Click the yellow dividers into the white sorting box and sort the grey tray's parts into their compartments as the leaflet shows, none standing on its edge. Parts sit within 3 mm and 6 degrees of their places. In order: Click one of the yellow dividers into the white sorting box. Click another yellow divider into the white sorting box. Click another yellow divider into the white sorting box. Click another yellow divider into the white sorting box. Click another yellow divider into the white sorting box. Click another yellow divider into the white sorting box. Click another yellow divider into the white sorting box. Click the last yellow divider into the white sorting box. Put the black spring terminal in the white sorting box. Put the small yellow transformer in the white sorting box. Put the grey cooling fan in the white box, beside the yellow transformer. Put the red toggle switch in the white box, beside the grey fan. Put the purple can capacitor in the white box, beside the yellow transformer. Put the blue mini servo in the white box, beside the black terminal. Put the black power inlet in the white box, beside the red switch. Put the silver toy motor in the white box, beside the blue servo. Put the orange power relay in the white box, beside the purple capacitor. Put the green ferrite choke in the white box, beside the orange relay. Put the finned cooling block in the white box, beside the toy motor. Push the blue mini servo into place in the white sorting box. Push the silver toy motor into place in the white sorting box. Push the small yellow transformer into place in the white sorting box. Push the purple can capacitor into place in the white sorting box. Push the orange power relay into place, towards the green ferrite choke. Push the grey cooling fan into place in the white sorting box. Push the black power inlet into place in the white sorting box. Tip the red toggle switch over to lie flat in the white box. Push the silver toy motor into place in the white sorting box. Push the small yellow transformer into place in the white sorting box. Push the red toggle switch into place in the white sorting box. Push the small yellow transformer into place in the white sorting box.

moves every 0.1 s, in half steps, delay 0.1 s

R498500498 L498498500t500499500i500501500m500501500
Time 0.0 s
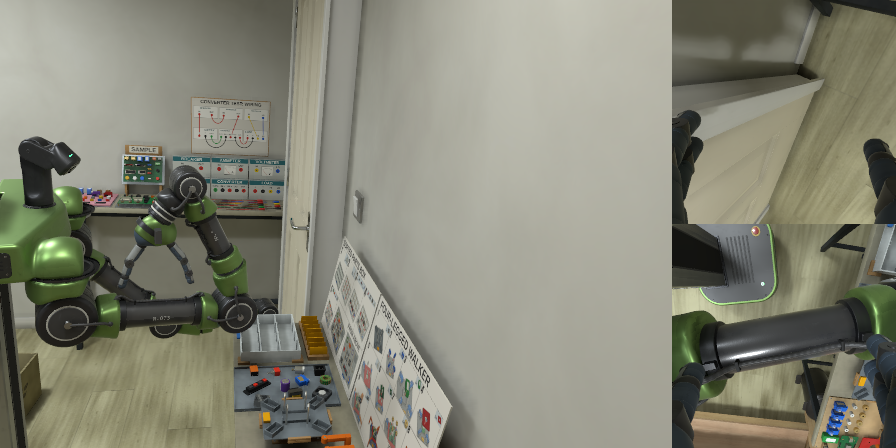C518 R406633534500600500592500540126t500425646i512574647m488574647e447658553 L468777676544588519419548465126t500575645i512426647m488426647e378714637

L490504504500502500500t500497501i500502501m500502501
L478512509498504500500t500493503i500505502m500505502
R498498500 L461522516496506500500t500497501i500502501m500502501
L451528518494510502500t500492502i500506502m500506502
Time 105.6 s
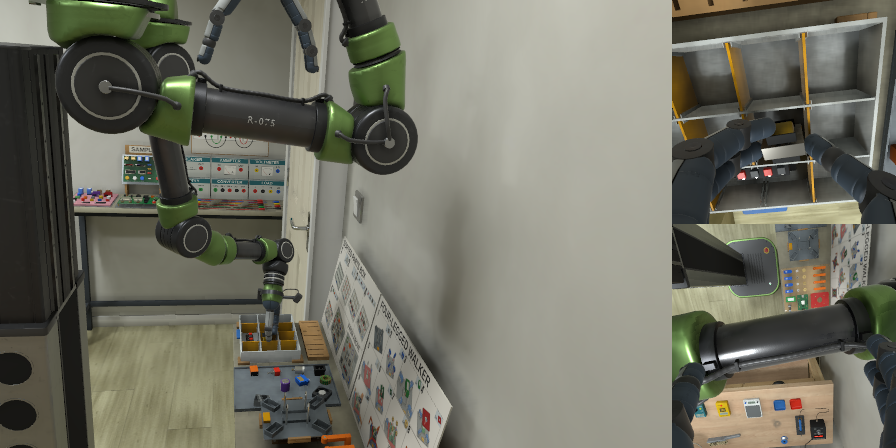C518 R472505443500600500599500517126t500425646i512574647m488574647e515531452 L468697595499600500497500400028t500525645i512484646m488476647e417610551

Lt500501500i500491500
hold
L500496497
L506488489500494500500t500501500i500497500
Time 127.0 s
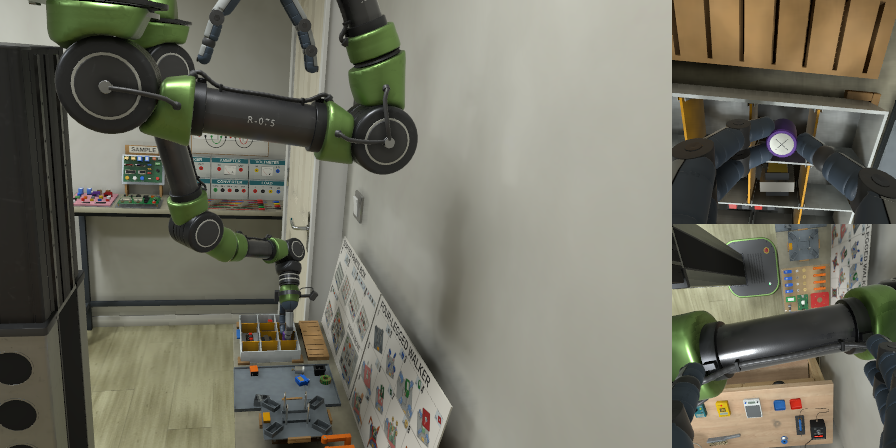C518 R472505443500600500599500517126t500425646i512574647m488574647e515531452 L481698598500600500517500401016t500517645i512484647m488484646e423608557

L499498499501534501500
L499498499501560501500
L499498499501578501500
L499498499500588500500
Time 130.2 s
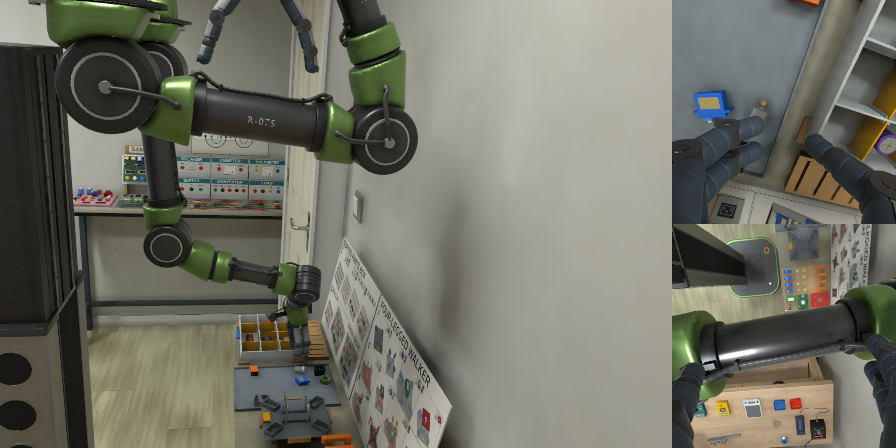C518 R472505443500600500599500517126t500425646i512574647m488574647e515531452 L489694568504600502477499597033t500526645i512475647m488476647e409611540

L510500450503606503500t500501500i500499500m500499500
L511500449501606504500m500499500
L512502450501604504500t500501500i500499500m500499500
L512502453500600503500i500499500m500499500
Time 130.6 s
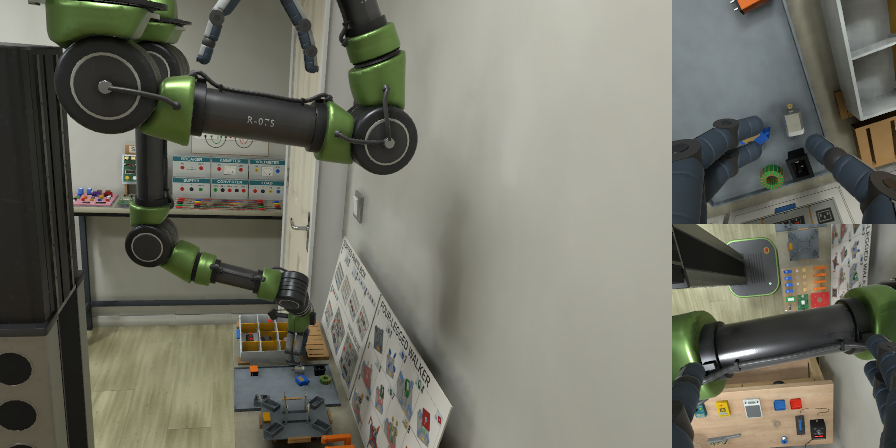C518 R472505443500600500599500517126t500425646i512574647m488574647e515531452 L491695559502600501542498591035t500527645i512475647m488475647e401611539

L511502457500594503500
L508498466499576501500
L505498475499556501500
L503498486497530500500
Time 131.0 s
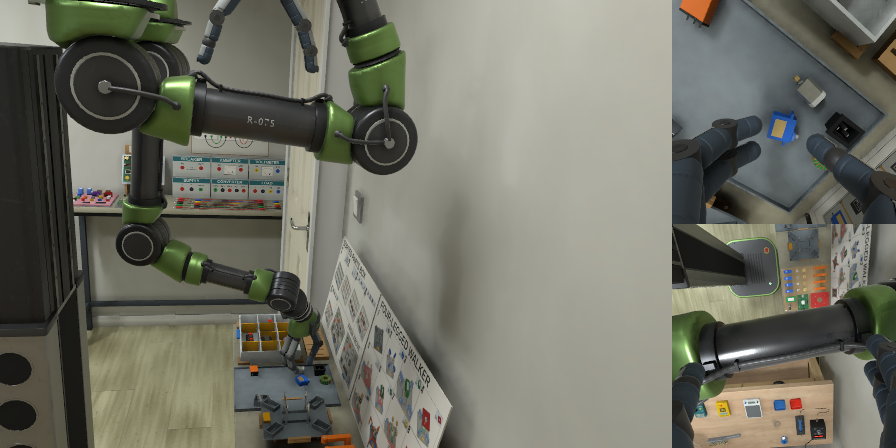C518 R472505443500600500599500517126t500425646i512574647m488574647e515531452 L493695553500600501581499559036t500527645i512474647m488474647e397611539

L500500494499514499500
L499500499
L499500499500500500500
hold
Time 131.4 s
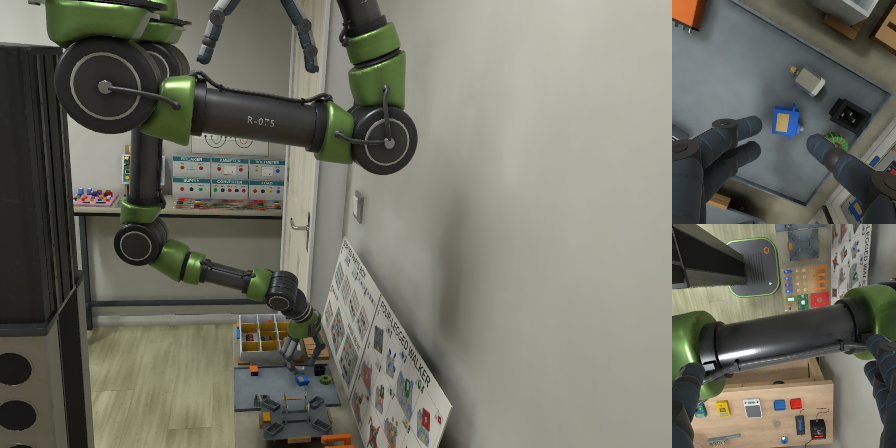C518 R472505443500600500599500517126t500425646i512574647m488574647e515531452 L493695552500600501585499553036t500527645i512474647m488474647e396611539

hold
L499518501
L497538503
L499550504497500500500
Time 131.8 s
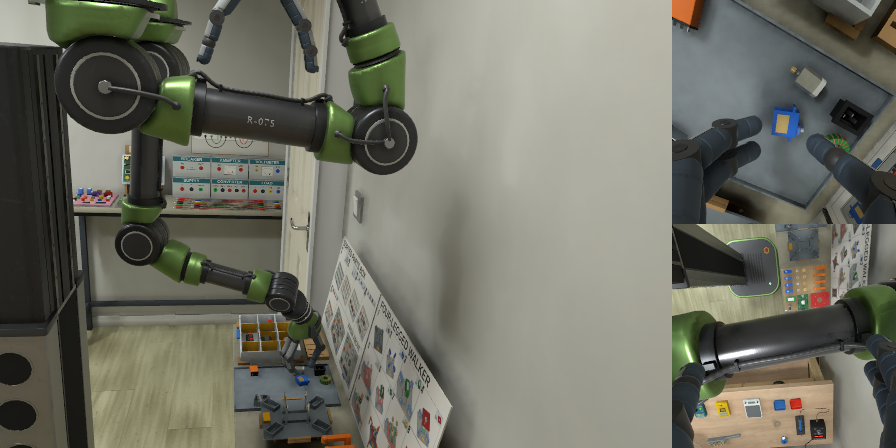C518 R472505443500600500599500517126t500425646i512574647m488574647e515531452 L493698552500600501584500554036t500527645i512474647m488474647e398611539

L500548503
L499532501
hold
L497502500
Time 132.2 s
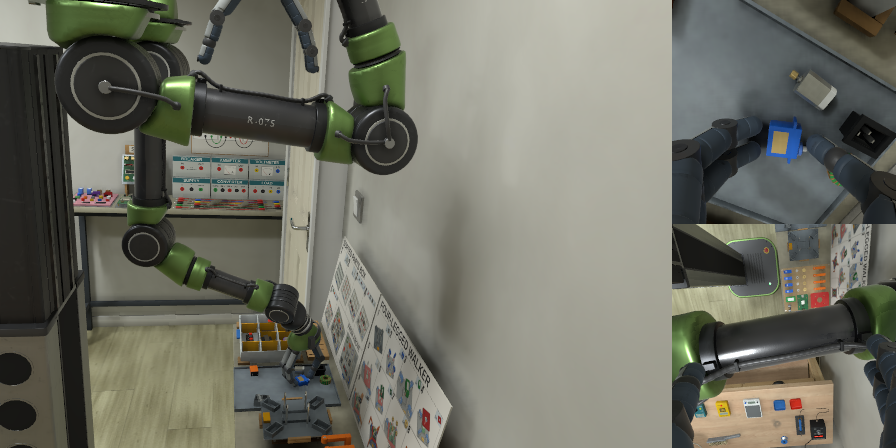C518 R472505443500600500599500517126t500425646i512574647m488574647e515531452 L494705552500600500584500554036t500527645i512474647m488474647e400611539

Lt500496500i500505500m500504500
Lt500495500i500506500m500505500
Lm500505500
Lt500495500i500506500m500505500
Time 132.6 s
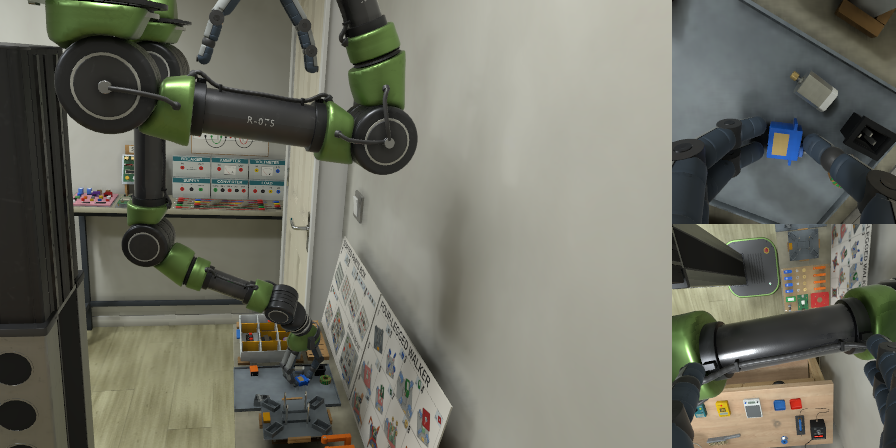C518 R472505443500600500599500517126t500425646i512574647m488574647e515531452 L493705553500600500584500554029t500524645i512478647m488477647e400611539

Lt500495500i500506500m500505500
Lt500501500i500506500m500501500
Lt500498499i500502499m500503499
Lt500494498i500503498m500505498
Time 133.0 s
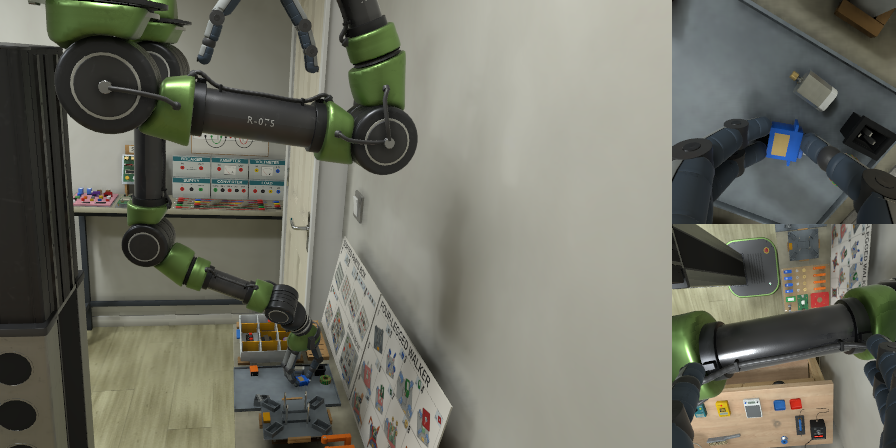C518 R472505443500600500599500517126t500425646i512574647m488574647e515531452 L493705553500600500584500554024t500523646i512483647m488480647e400611539

Lt500490497i500504498m500506498
Li500505498
Lt500494499i500504499m500505499
hold
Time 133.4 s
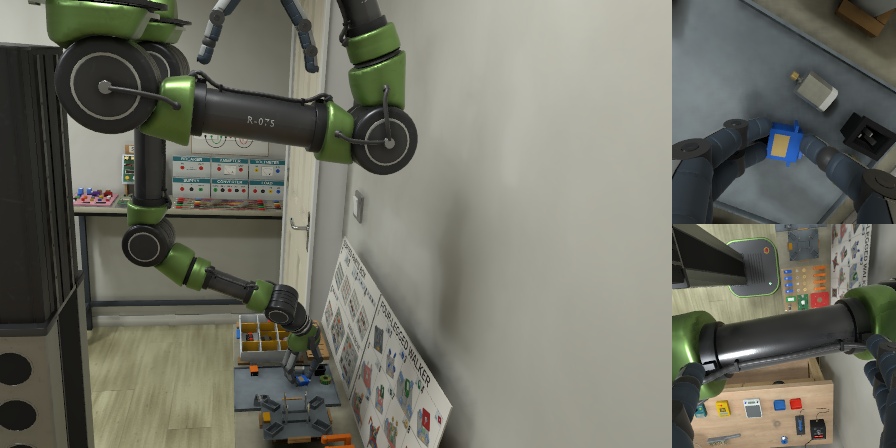C518 R472505443500600500599500517126t500425646i512574647m488574647e515531452 L493705553500600500584500554022t500521645i512482647m488480647e400611539

hold
L499480499t500494498
L497460500500496500500
L493446504500482497500
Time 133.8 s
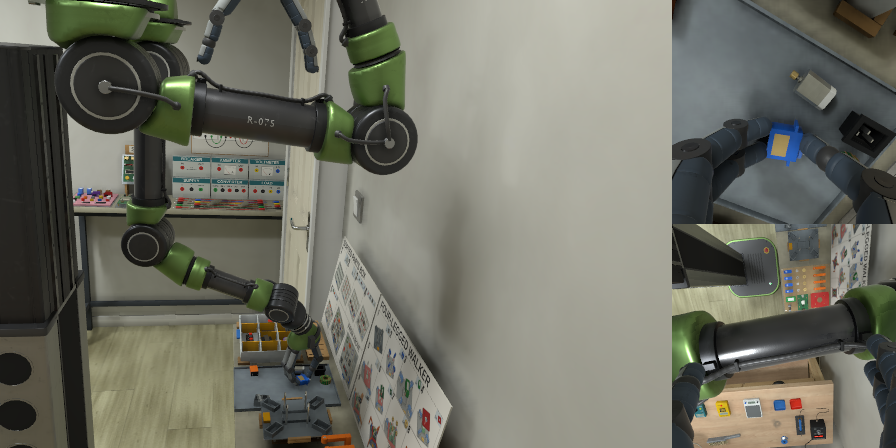C518 R472505443500600500599500517126t500425646i512574647m488574647e515531452 L493702552500600499584500554022t500520645i512482647m488480647e399611539

L485446510501462496500
L476460516499434493500
L473476519499412490500
L470490521497400489500t500493498i500505498m500507498
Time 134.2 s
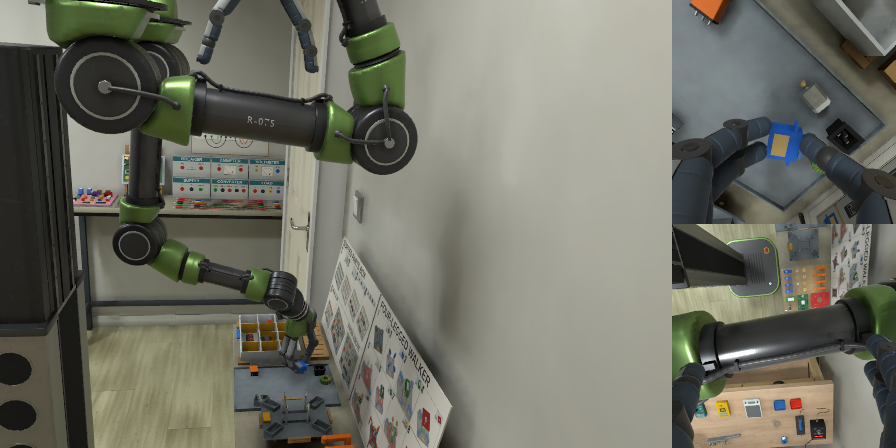C518 R472505443500600500599500517126t500425646i512574647m488574647e515531452 L490694555504600499560498580022t500520645i512482647m488480647e395611539

L470496524499396490500i500506498
L470498524497396489500t500492497m500508497
L469498523496396490500
L468498524493396490500
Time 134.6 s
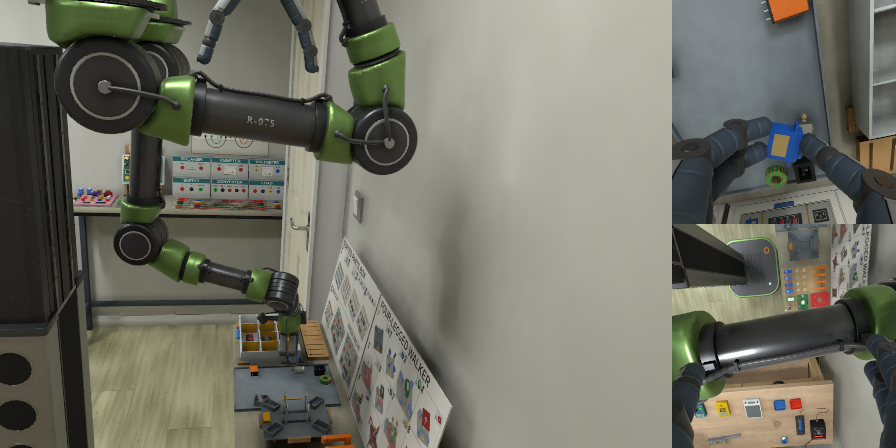C518 R472505443500600500599500517126t500425646i512574647m488574647e515531452 L485694559511599502499498600022t500520645i512482647m488480646e397611539

L468496524491396492500m500507498
L468496524490396490500
L469498523489396492500
L468498524487396493500
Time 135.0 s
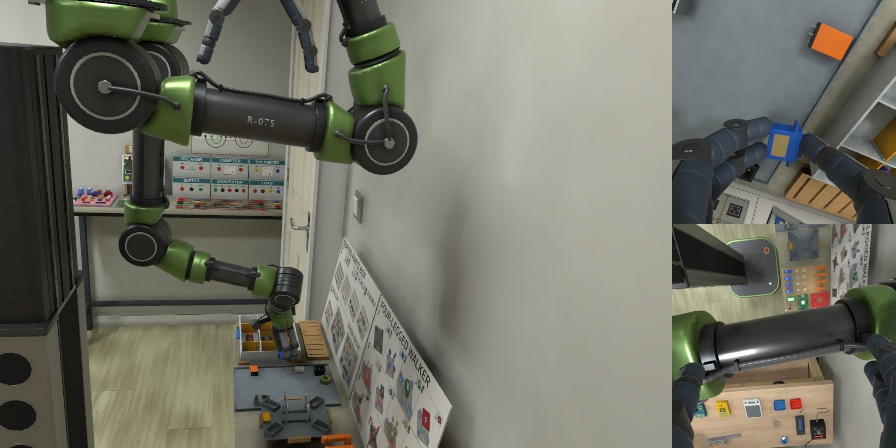C518 R472505443500600500599500517126t500425646i512574647m488574647e515531452 L479693564516599505438506578022t500520645i512482647m488480647e399611539

L468498524486396494500
L469498523487396496500
L469500523487396496500
L469500523486398497500
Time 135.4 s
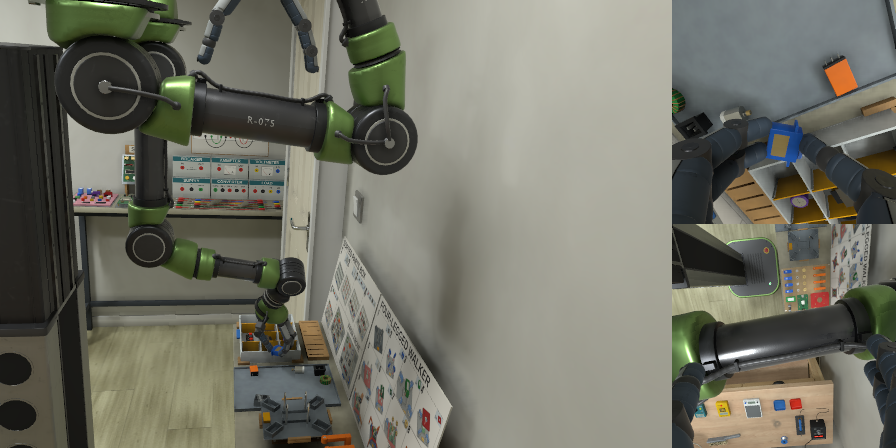C518 R472505443500600500599500517126t500425646i512574647m488574647e515531452 L474693568516599507404514523022t500520645i512482647m488480647e402611538

L468500524486398497500
L468498524484396499500
L468500524486396500500
L470500524487396502500
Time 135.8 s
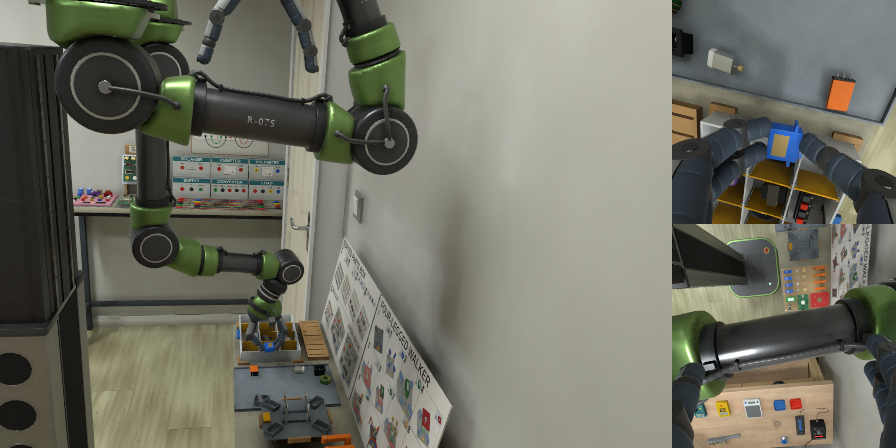C518 R472505443500600500599500517126t500425646i512574647m488574647e515531452 L468693572512599507410514458022t500520645i512482647m488480647e403611538

L470500524487398502500
L469500523487396504500
L468500524487396504500
L469502523489396506500
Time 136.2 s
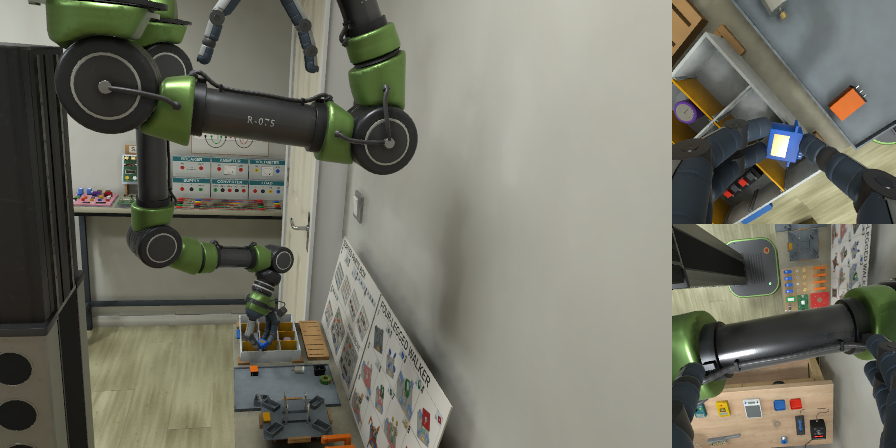C518 R472505443500600500599500517126t500425646i512574647m488574647e515531452 L463694577506600505455507411022t500520645i512482647m488480647e404611537

L469502523492400506500
L473502519492410506500
L480504514493424504500
L485512510497448503500
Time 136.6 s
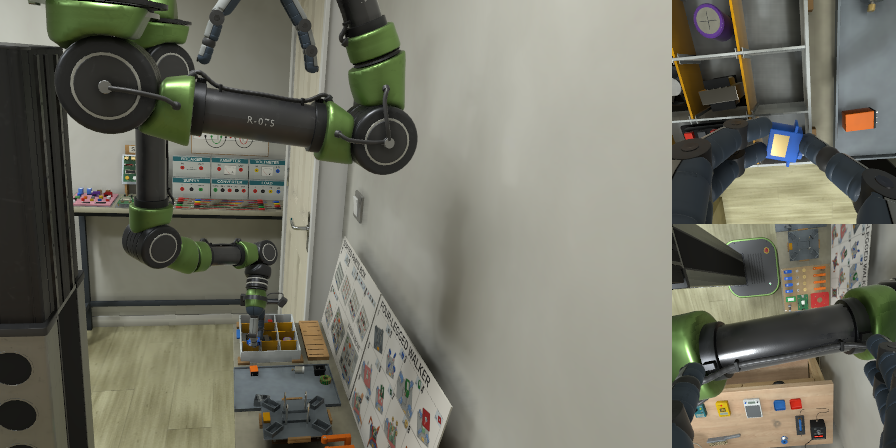C518 R472505443500600500599500517126t500425646i512574647m488574647e515531452 L459694581501600501511501401022t500520645i512482647m488480647e403611535

L489518506499472501500t500494498i500505498
L492514503500488500500t500495499i500504499m500506499
hold
hold
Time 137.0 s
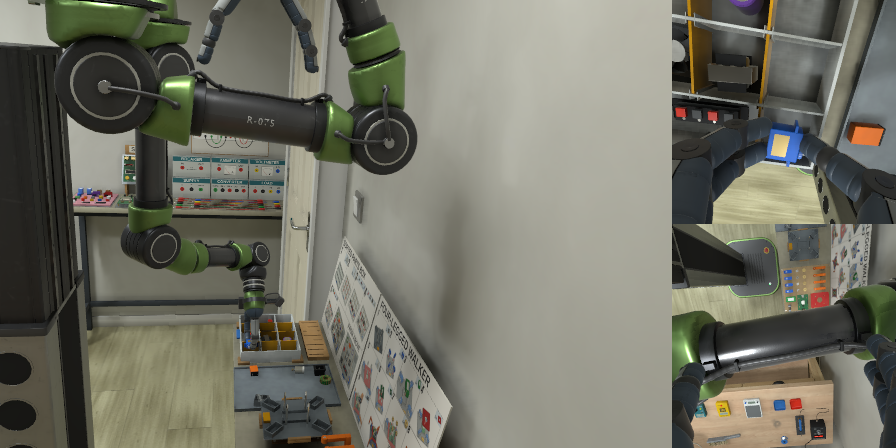C518 R472505443500600500599500517126t500425646i512574647m488574647e515531452 L457697582500600500524500403022t500521645i512482647m488480647e403611535

Lm500505498
hold
hold
L500500500
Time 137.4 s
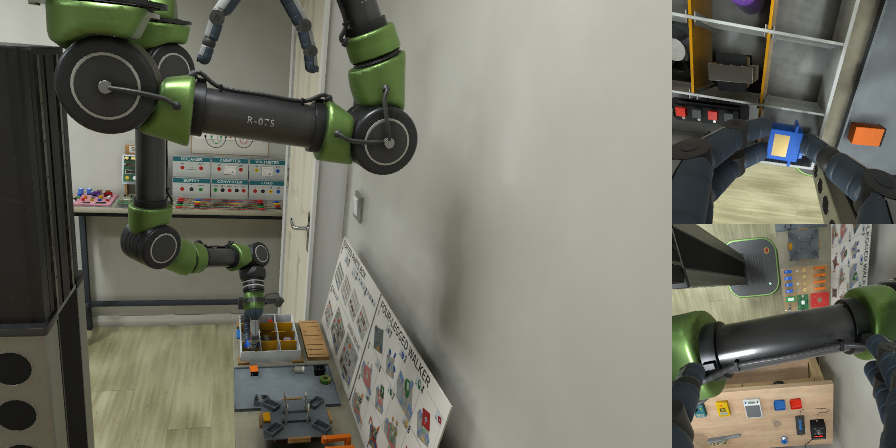C518 R472505443500600500599500517126t500425646i512574647m488574647e515531452 L457697582500600500524500403022t500521645i512482647m488480647e403611535

Lt500496499i500503499m500504499
Lt500499500i500501500m500501500
L499498501t500501500i500499500m500499500
Lt500502500i500498500m500498500
